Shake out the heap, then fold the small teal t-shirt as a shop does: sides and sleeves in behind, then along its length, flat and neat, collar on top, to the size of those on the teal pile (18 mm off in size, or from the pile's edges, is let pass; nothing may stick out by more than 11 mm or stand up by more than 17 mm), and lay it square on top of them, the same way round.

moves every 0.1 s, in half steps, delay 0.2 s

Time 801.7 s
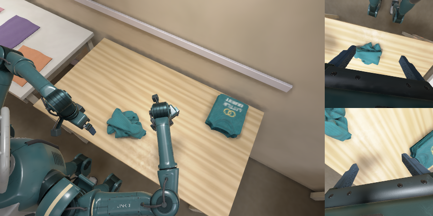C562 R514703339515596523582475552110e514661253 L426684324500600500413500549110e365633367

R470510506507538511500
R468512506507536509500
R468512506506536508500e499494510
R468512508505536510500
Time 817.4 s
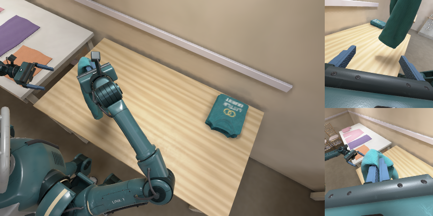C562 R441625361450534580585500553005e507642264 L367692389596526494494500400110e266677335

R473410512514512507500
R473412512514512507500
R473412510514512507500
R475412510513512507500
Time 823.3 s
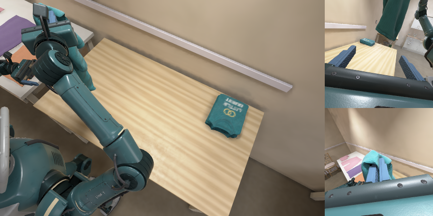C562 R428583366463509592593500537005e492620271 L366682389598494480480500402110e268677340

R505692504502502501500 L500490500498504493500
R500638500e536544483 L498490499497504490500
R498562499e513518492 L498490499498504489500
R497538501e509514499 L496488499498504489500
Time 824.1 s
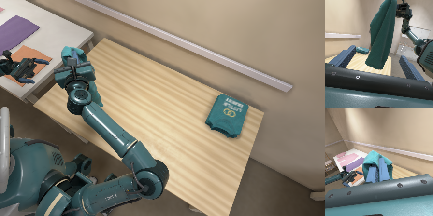C562 R429625367463509592593500537005e503634267 L365677389595480474474500403110e269675343

hold
hold
hold
hold
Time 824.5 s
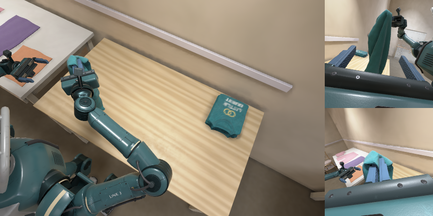C562 R429633366463509592593500537005e506640268 L365676389593476473473500404110e270675344

R534512523499494497500e505504485 L504504501501500504500
R563522544497488497500e509506475 L508508503501500509500
R568522543496486499500e504496476 L511508504503500510500
R552516533496488499500e497488484 L509506503504500508500
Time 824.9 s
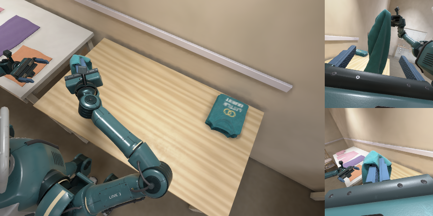C562 R435635371459510591591500541005e507641266 L365677389594479473472500404110e270675344

R541512527499490497500e501502496 L504506501502500507500
R543514528498490499500e514542515 L504508501502500507500
R552516533498488499500e522580533 L508506503502500507500
R557520537498484499500e519596543 L509508503501498509500
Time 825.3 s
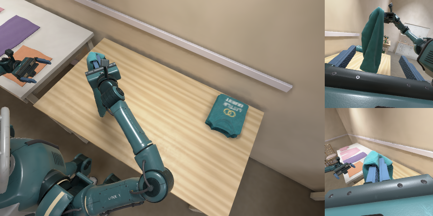C562 R445638378453512587588500548005e508643265 L367678390595484473472500404110e270674345

R564522540498482499500e509590548 L509510503503498510500
R569524544499482497500e498580554 L509510503505498510500
R563528544499484497500e491558550 L509510503502498511500
R549538541498490499500 L509512503502498511500
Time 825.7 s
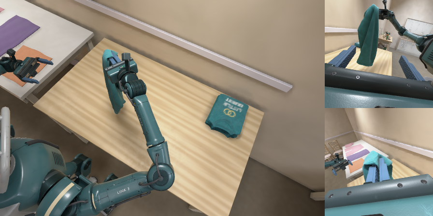C562 R460642387444514581582500557005e510662275 L369680391596492474474500404110e271674346

R540540537498494499500 L509512503504500512500
R539542535499494497500 L511512504504500512500
R540540536501494498500 L511512506502498511500
R538542537500494500500 L509510503502498511500
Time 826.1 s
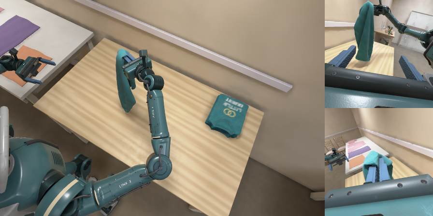C562 R470651395439516577578500562005e507669283 L371682391597501474474500403110e272672347

R536540536498494499500 L509510503502498511500
R537540534498494499500 L509510503502498511500
R521540520497496497500 L509512503504498512500
R497540501497498497500 L509512503504498512500
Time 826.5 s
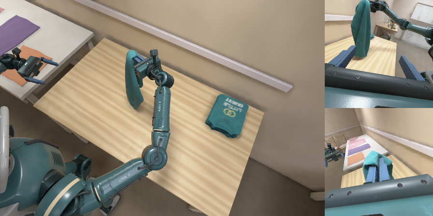C562 R478660403435517574575500566005e502673292 L373685392597509476476499403110e272672348

R483538488495498496500 L509510503502500511500
R480540484495498496500 L509510503502500511500
R478540484495496496500 L511510506504498512500
R478540484496496494500 L509510503504498512500
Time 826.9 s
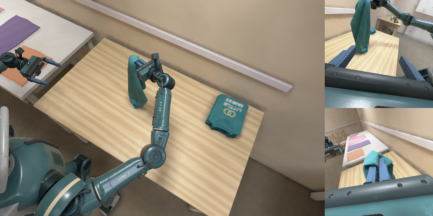C562 R476668402434521572574500567005e503676291 L375687393595518477476499403110e273671350

R471546479494498494500 L509510503502498511500
R461554473492498493500 L509512503502498511500
R458562468490498492500 L509512505502498511500
R456560468490498492500 L509512505502498511500
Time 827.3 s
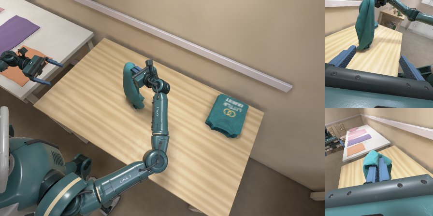C562 R471677398434526570573500569005e504679288 L377689394594526478478499402110e274670351

R456562468493498491500e514502473 L509510505502498511500
R456562468493498491500e512498477 L509510503504498512500
R457560466490500492500e510502478 L509512503504498512500
R455558465490500492500 L509510503502498511500
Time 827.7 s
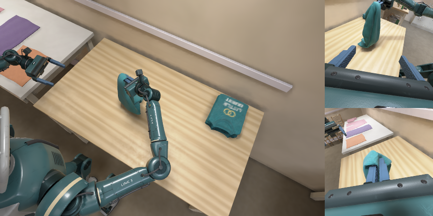C562 R460692390435535567572500570005e508681280 L379692395591536481479500402110e276670353

R456562468491498490500 L509512503502498513500
R456562468491498490500 L509512505502498513500
R456562468491498490500 L509510505502500511500
R457562466493498491500 L507510505502500511500
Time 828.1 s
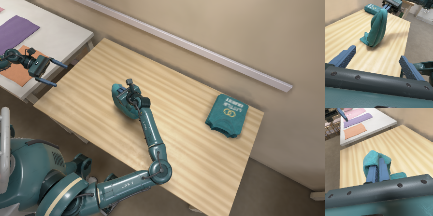C562 R450705383437544564571500570005e509682277 L381694396588544482481500402110e277668355

R456560468493500491500 L508510503502498511500
R456562468490500492500 L509512503502498511500
R456562468490498492500 L509512503502498511500
R456562468491498490500e494488517 L509512505502498511500
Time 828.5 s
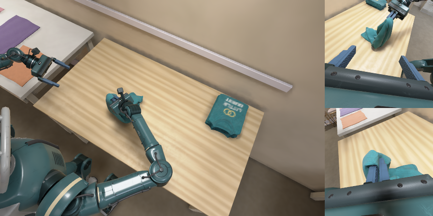C562 R441718376440552561571500570005e509681277 L383697397584552484481500402110e279666357

R456560468491500490500e492484523 L507510505502498511500
R457560466493500491500 L507510505502498511500
R459562466491500490500 L509512505502498513500
R458560468491500490500 L509510505502498513500
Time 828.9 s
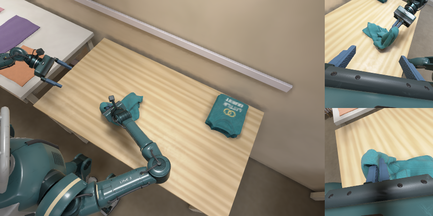C562 R431731368442559557570500571005e508679281 L385699398579559486483500401110e282664360

R456562468491500490500 L509510503502498511500
R457564466493498491500 L507510505502498511500
R458560468493498491500 L508510503502500511500
R456560468493500491500 L509510505502500511500
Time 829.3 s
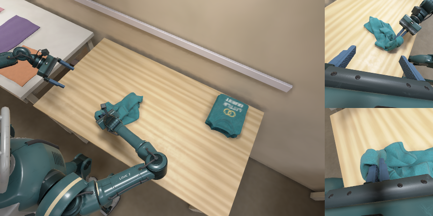C562 R422744361446566552569500572005e505686285 L386701399574566488484499401110e285662362

R470542477494500494500 L505508504501498509500
R487518489
hold
hold
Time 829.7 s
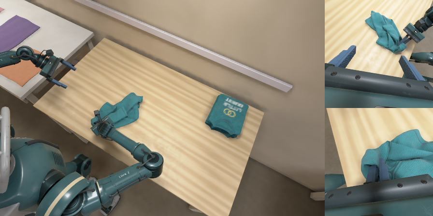C562 R415753356449571549569500572005e502694287 L388703399570571489485499401110e287660364

hold
R500500500500500500525
hold
hold
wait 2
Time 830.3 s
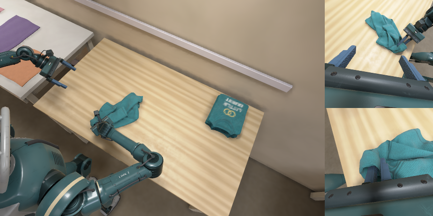C562 R415753356449571549569500572019e502694287 L388703399570571489485499401110e287660364

hold
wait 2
R510484489500500500510
R521468476
R527460471e526464469
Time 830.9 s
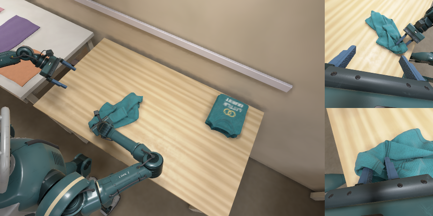C562 R415753356449571549569500572030e502694287 L388703399570571489485499401110e287660364

R526462473
R526462473
R530460475500500500540
R543454492496502499540
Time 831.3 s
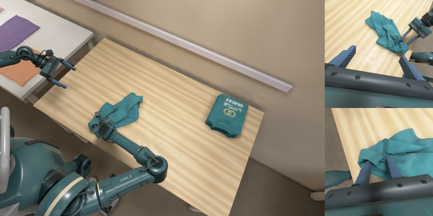C562 R421744350449571549569500572040e508686278 L387703399570571489485499401110e287660364

R558450510495504496540
R565450519494504494532e511440481
R568450518494504494500
R566448517493506495500
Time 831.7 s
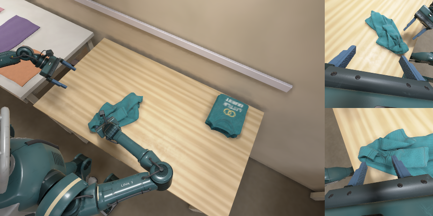C562 R432734349451573549571500571071e511675272 L388703399570571489485499401110e287660364

R566446517493506495500
R565446519493506495500
R560452517495506496500
R538470511497502497500
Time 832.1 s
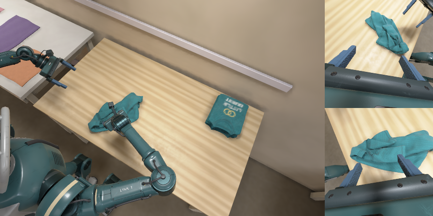C562 R446723353457577547573500568090e513668267 L388703399570571489485499401110e287660364

hold
hold
hold
hold
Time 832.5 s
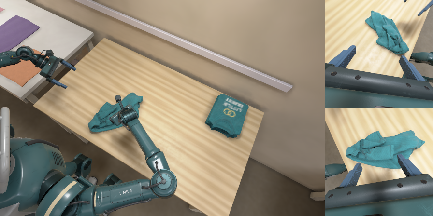C562 R453718356459579546574500567090e513667266 L388703399570571489485499401110e287660364

hold
R488514498500498500460 L511526487502506501460
R476530496501496503500 L522552474502514501460
R470538494501494503500 L527564467500516500460
R472536494502492501500 L526562469501516498460e523504519
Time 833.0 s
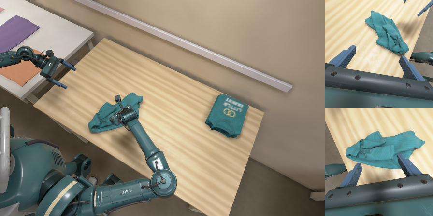C562 R451720355458579546574500567084e513668267 L389706397569571487482500402103e288660365

R470536494504492501500 L525562466501516498461
R470536494503492503500e497512514 L522562468500514500500
R472536494501492503500 L522562468500514500500
R472534494501492503500 L524562468500516500500
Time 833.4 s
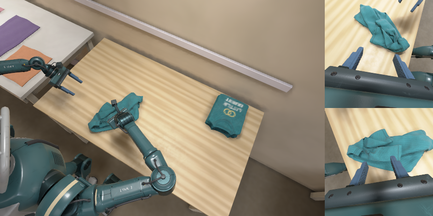C562 R445728354455577545570500571050e512671270 L395720390568571479470500405067e294662369

R470536494501492503500 L524562468500516500500
R470536494503492503500 L524562468500516500500
R472536494504492501500 L522560468500516500500
R474532495502494501500 L521556469500514500500
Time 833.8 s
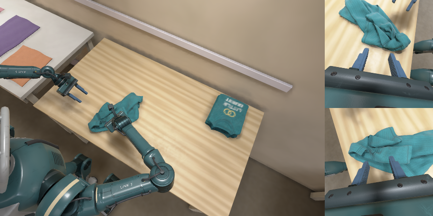C562 R438736353450576543566500575050e511675273 L400733384565571471459500409050e301667374

R482520496499496502500 L513536481
L505514493
hold
hold
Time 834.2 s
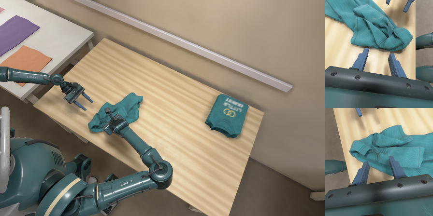C562 R434741352448575541562500578050e510678275 L403743379562571466452500412050e305670377

R493514508502500501490 L508510494500500500488
R486528514503500499500 L519520490
R481534517 L524526485
R479532516 L524528485e530504513
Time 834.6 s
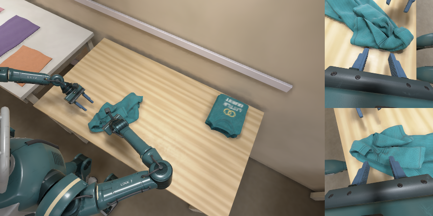C562 R433743352448574542562500578042e509680277 L405744378562571466452500412050e307671378

R480532514 L524528487
R480532514 L524526487
R479532516 L522528485
R482530515e485514524 L522526486
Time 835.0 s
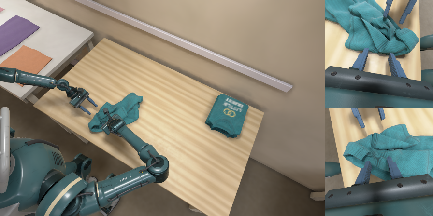C562 R429749355448574542562500578040e507683282 L409750375562571466452500412047e312672380

R488520509 L513516492
hold
L500500500
hold
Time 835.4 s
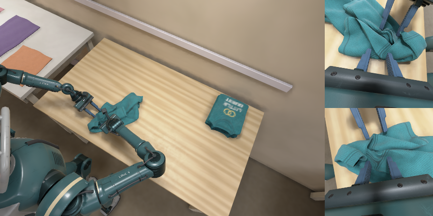C562 R425755358448574542562500578040e504687286 L414755372562571466452500412038e317675381

R500500500500500500490 L500500500500500500490
R500500500500500500490 L500500500500500500490
R498500499499498502496
R498502499499498502494 L500500500500500500494
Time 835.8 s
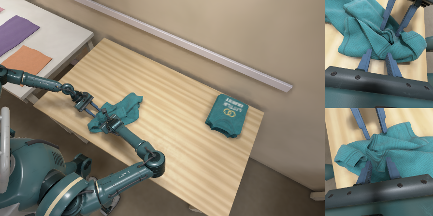C562 R425755358448574542562499578030e504687286 L414755372562571466452500412028e317675381

hold
hold
hold
R500500500498500499492 L500500500500500500492
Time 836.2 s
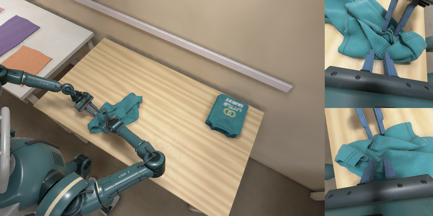C562 R425755358447574542562500579024e504687286 L414755372562571466452500412022e317675381

hold
hold
L500500500500500500503
R500500500500500500492 L500500500500500500493
R500500500500500500492 L500500500500500500492
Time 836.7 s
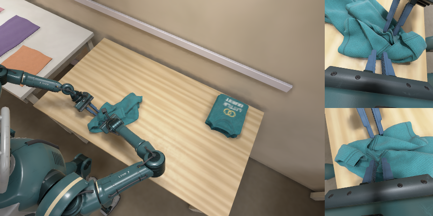C562 R425755358447574541562500579016e504686286 L414755372562571466452500412014e317675381

R500500500500500500495 L500500500500500500491
hold
L500500500500500500495
hold
